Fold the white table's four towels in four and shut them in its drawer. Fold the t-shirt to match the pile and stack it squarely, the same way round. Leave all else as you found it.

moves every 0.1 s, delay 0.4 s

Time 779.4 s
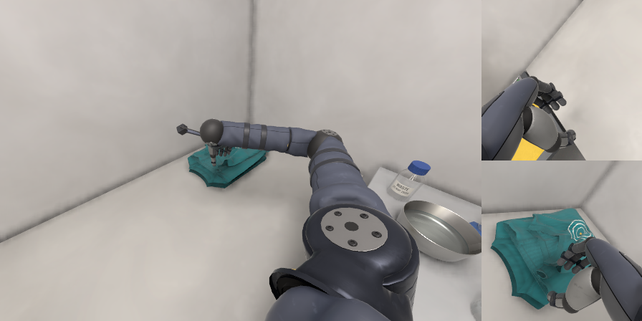C539 R476609388488599509516493598046t514517624i521577625m504577626r487578622l472579610e559571352 L381608211500600500548500412042t515482624i521425625m504424625r488424622l472422610e423555116 E452538

R491500498500498500500 L500500504 B500500488
R489500497500498500500e490497503 L500500503500501500500 B500500486
R487500497500498500500e490498503 L500500503 B500500484
R485499497500498500500 L500499503 B500500483
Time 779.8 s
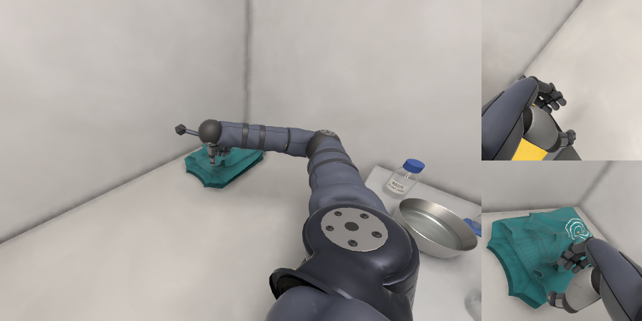C539 R475609388488599509516493599046t514517624i521577625m504577626r487578622l472579610e558571352 L381608212500600500547500411042t515482624i521425625m504424625r488424622l472422610e421555117 E452538

R484500496500497500500 L500499503 B500500482
R482500495500497500500 L500500503500501500500 B500500480
R481500495500497500500 L500500503 B500500479
R480500494500496500500 L500500503 B500500479
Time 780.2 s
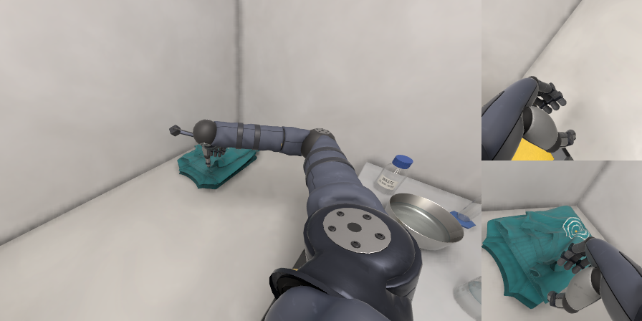C539 R470609387488599509512493599046t514517624i521577625m504577626r487578622l472579610e554571353 L381608214500600500546500411042t515482624i521425625m504424625r488424622l472422610e420556118 E452538

R478500493500496500500 B500500478
R477500493500496501500 L500500501 B500500477
R477500493500496501500 L500500502500501500500 B500500476
R477500492500496500500 B500500476
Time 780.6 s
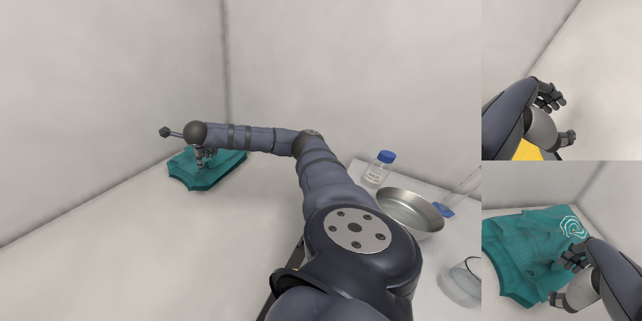C539 R462609385487599508508493599046t514517624i521577625m504577626r487578622l472579610e547572354 L381608215500600500545500411042t515482624i521425625m504424625r488424622l472422610e418556118 E452538

R476500491500496500500 B500500476
R475500490500495500500 B500500476
R475499489500495500500 B500500477
R475499489500496500500e480498499 B500500477
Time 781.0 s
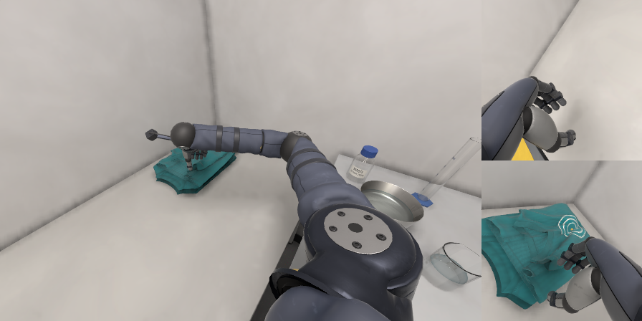C539 R452609381486599507502493600046t514517624i521577625m504577626r487578622l472579610e539574354 L381608216500600500544500410042t515482624i521425625m504424625r488424622l472422610e417556119 E452538

R476500489500496500500 B500500477
R477500489501496500500 B500500478
R478500489501496501500 L501500499 B500500479
R478500488500495501500 L501500498 B500500480
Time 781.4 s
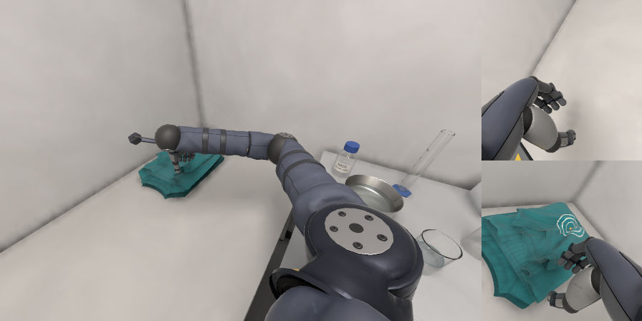C539 R442609377486599506495493600046t514517624i521577625m504577626r487578622l472579610e530575354 L381608216500600500544500410042t515482624i521425625m504424625r488424622l472422610e417556119 E452538

R479500489500496500500 L500500498500499500500 B500500481
R480499489500496500500 L500500498 B500500482
R481500489500496500500 L500500497 B500500483
R483500490500497500500 L500500497 B500500485
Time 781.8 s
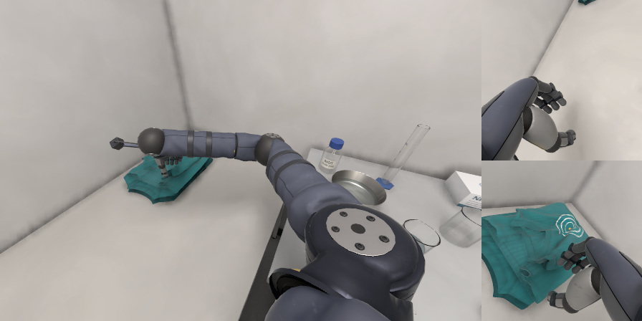C539 R431609372486599506489493599046t514517624i521577625m504577626r487578622l472579610e521575353 L381608216500600500544500410042t515482624i521425625m504424625r488424622l472422610e418556119 E452538

R484500490500497500500 L500500497500499500500 B500500487
R485500490500497500500e489496497 L500500497 B500500488
R487500492500497500500 L500499497 B500500490
R489499493 L500499497500499500500 B500500492
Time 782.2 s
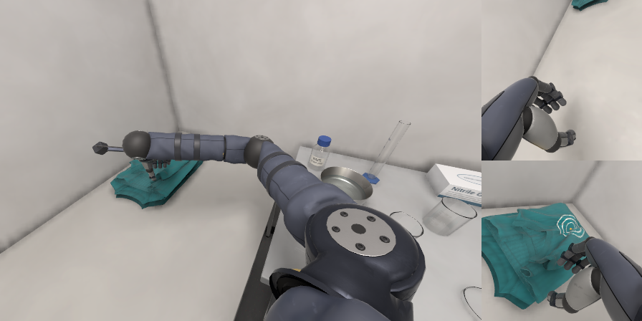C539 R422609367486599505482493598046t514517624i521577625m504577626r487578622l472579610e514575351 L381608215500600500545500411042t515482624i521425625m504424625r488424622l472422610e418556118 E452538

R491499493500498501500 L500500496 B500500494
R492500494 L501500496 B500500495
R494500496500499500500 L501500496500499500500
R486500490500497500500 L500500496
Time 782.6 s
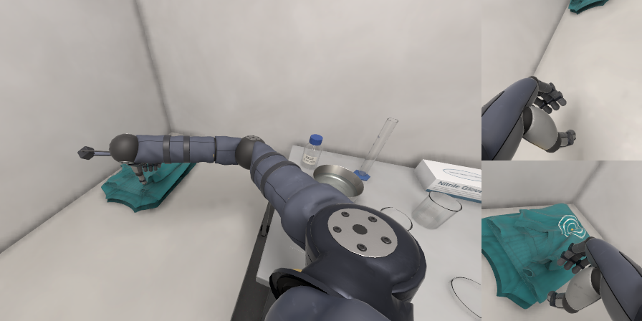C539 R416609362486599504478493597046t514517624i521577625m504577626r487578622l472579610e508574349 L381608214500600500546500411042t515482624i521425625m504424625r488424622l472422610e420556118 E452538

R483500487500496500500 L500500497 B500500499
R489500491 B500500497
R496499496500499500500 L500500501 B501500495
R498500497 L501499503 B502500493
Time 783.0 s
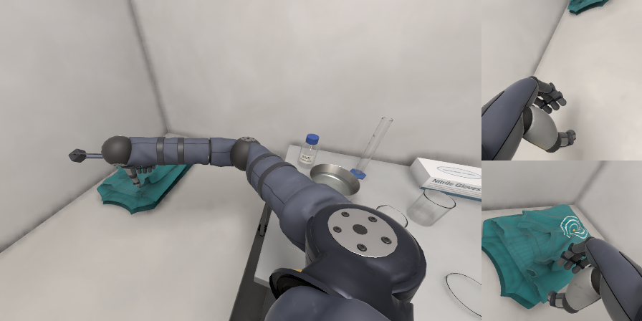C539 R412609360485599504476493597046t514517624i521577625m504577626r487578622l472579610e505575348 L381608212500600499547500412042t515482624i521425625m504424625r488424622l472422610e421555117 E452538

R497500496500499500500 L500499505500501500500 B502500491
R496501494500499500500 L499500505 B502500489
R494500492500498500500 L500500503 B503500488
R493500490500498500500 L500500502 B503500487
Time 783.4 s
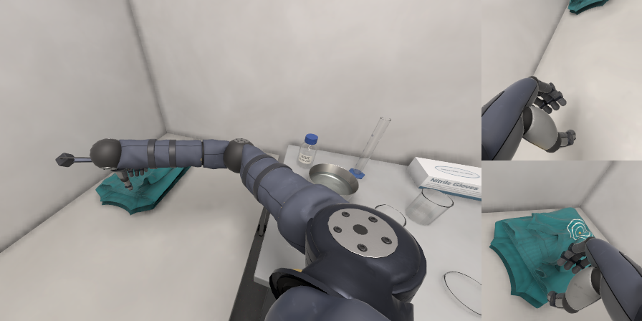C539 R407609356485599503472493596046t514517624i521577625m504577626r487578622l472579610e501575346 L381608212500600500547500412042t515482624i521425625m504424625r488424622l472422610e422555117 E452538

R492500489500498500500 L500500503500501500500 B503500485
R491500488500497500500 L500500503 B504500484
R490500487500497500500 L500500503 B505500483
R489500485500497500500e490497495 L500500503 B504500481
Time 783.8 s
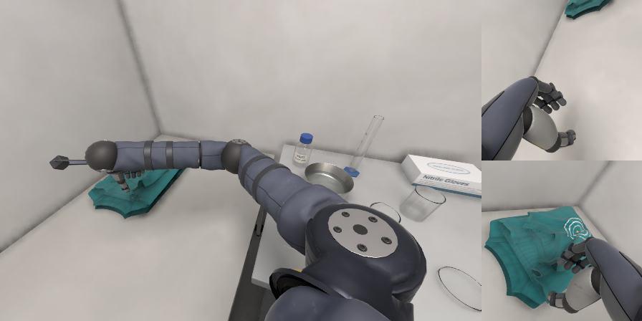C539 R405609353485599503470493595046t514517624i521577625m504577626r487578622l472579610e499575345 L381608213500600500546500411042t515482624i521425625m504424625r488424622l472422610e420555117 E452538

R488500484500496500500 L500500503500501500500 B504500480
R488499483500496500500 L501499503 B505500479
R487500481500496500500 B505500478
R486500480500496500500 L500500502 B505500478
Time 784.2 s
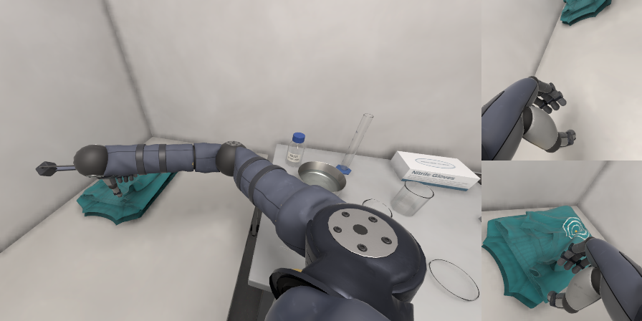C539 R402609348485599502467493594046t514517624i521577625m504577626r487578622l472579610e495575343 L381608214500600500545500411042t515482624i521425625m504424625r488424622l472422610e419556118 E452538

R486500479500496500500 L500500502 B506500477
R486500478500496501500 L500500501500501500500 B506500477
R487500478500496501500 L500500501 B505500476
R487500477500495500500e487498490 B505500476
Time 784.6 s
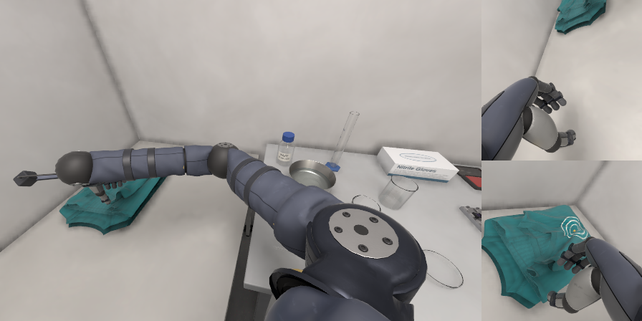C539 R396609340485599502461493592046t514517624i521577625m504577626r487578622l472579610e490575340 L381608215500600500545500411042t515482624i521425625m504424625r488424622l472422610e418556119 E452538

R487500476500495500500e487496490 L501500501 B506500476
R486500476500495500500 B506500476
R486500476500495500500 B505500476
R487499476500495500500 B505500476
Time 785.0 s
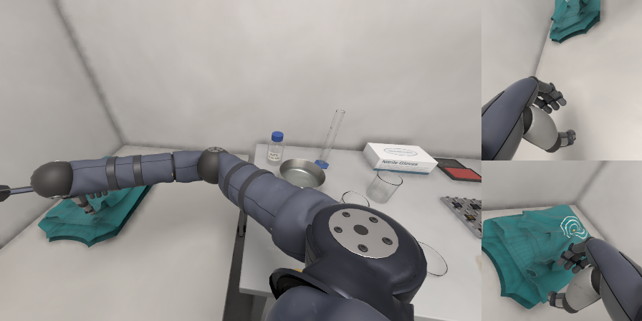C539 R390609330484599500456493589046t514517624i521577625m504577626r487578622l472579610e485575335 L381608216500600500544499410042t515482624i521425625m504424625r488424622l472422610e418556119 E452538

R488499475500496500500 B506500477
R489499475500496500500 B506500477
R489500476500495500500 L500500499 B505500478
R489500477500495500500 B504500479
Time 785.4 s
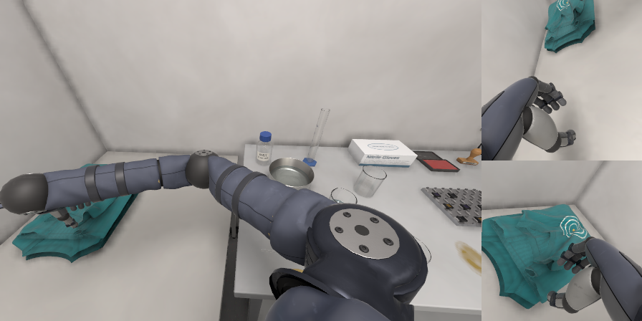C539 R384609319485599499449493586046t514517624i521577625m504577626r487578622l472579610e479574330 L381608216500600500544499410042t515482624i521425625m504424625r488424622l472422610e417556119 E452538

R490500476500496500500e491498488 L501499498 B504500480
R491499477500496501500e491496489 L501499497500499500500 B505500481
R492499479500496501500 L500500497 B505500482
R492501479499496500500 B504500484
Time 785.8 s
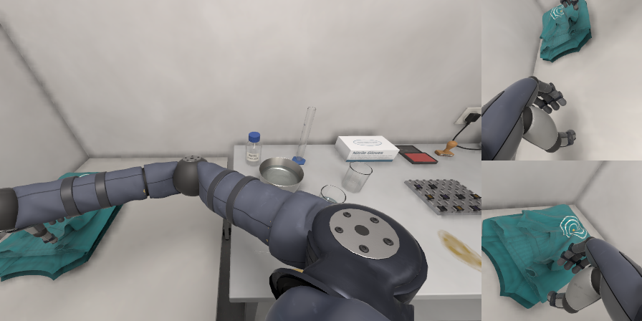C539 R379609308485599498443493582046t514517624i521577625m504577626r487578622l472579610e474574324 L381608216500600500544499410042t515482624i521425625m504424625r488424622l472422610e418556119 E452538

R493501481499496500500 L500500498 B503500485
R494499482500497500500 L500499497500499500500 B503500486
R495499483500497500500 L501499497 B503500488
R495500485500497500500 L500500497 B503500490
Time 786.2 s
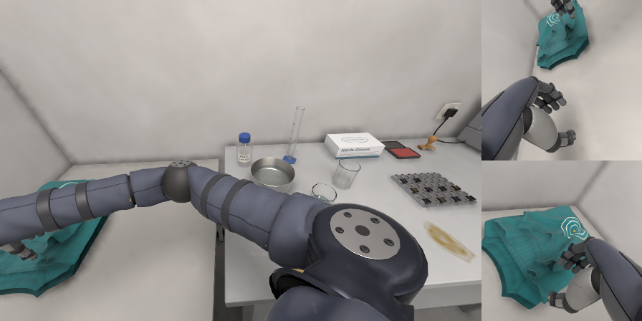C539 R375609298485599498438492578046t514517624i521577625m504577626r487578622l472579610e469573319 L381608215500600500545499411042t515482624i521425625m504424625r488424622l472422610e418556119 E452538

R495500487500498500500 L500500497500499500500 B502500491
R496500489500498500500 L500500497 B501500492
R497499490500498500500 L501500496 B501500494
R498499492 L501500496 B501500497
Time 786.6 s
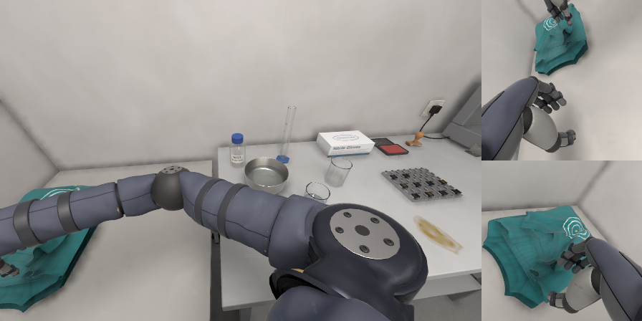C539 R372609290485599496434493575046t514517624i521577625m504577626r487578622l472579610e466574314 L381608214500600499545499411042t515482624i521425625m504424625r488424622l472422610e419556118 E452538

R498500494500499500500 L500500496500499500500 B501500499
R498500495 L500500496
R499500496500499500500
R499500497 L501499498500499500500
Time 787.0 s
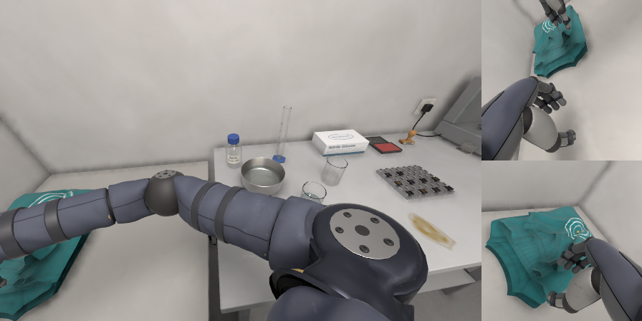C539 R371609285486599496431493572046t514517624i521577625m504577626r487578622l472579610e464573310 L381608213500600499546499411042t515482624i521425625m504424625r488424622l472422610e421555117 E452538

hold
hold
hold
R500500500 E508500
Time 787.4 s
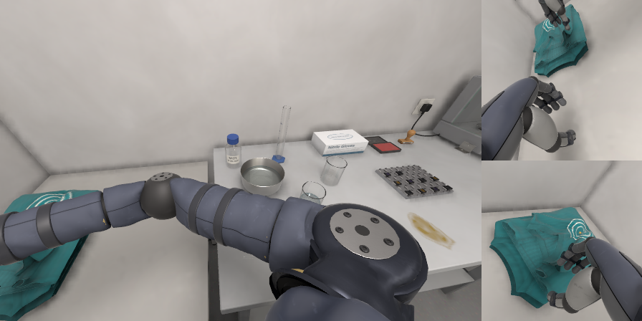C539 R370609283486599495430493572046t514517624i521577625m504577626r487578622l472579610e464573309 L381608211500600499547499412042t515482624i521425625m504424625r488424622l472422610e422555116 E452538

E530499
E562498
E595496
E621496
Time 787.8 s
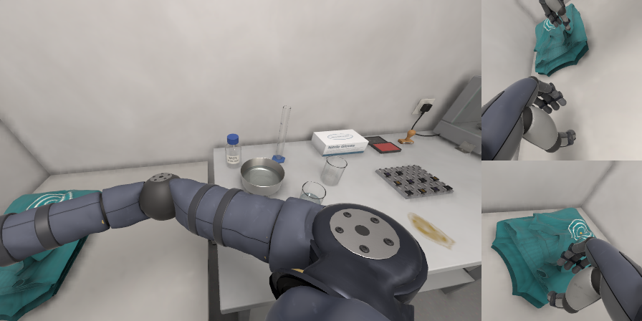C539 R370610282486599495430493571046t514517624i521577625m504577626r487578622l472579610e463573308 L381608211500600499548499412042t515482624i521425625m504424625r488424622l472422610e422555116 E452538

E634495
E633495
E618496
E591497
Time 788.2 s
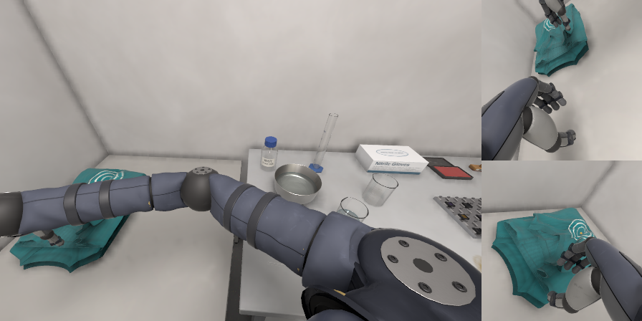C538 R390610317485599500453493588046t514517624i521577625m504577626r487578622l472579610e487574316 L381608246500600499521499402042t515482624i521425625m504424625r488424622l472422610e395555143 E468537

E555498
hold
hold
hold
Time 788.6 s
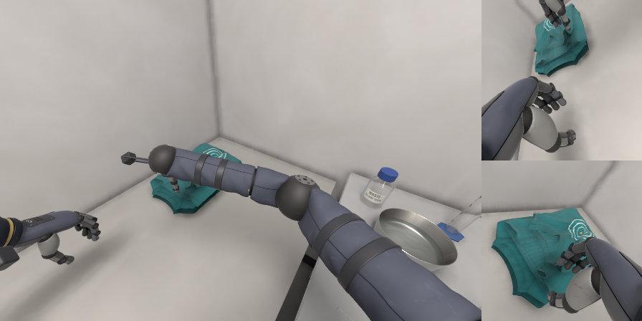C537 R455610364487599507507493600046t514517624i521577625m504577626r487578622l472579610e537574311 L410609307500600499466499406042t515482624i521425625m504424625r488424622l472422610e367555213 E500536

hold
hold
hold
L501500509501500500500
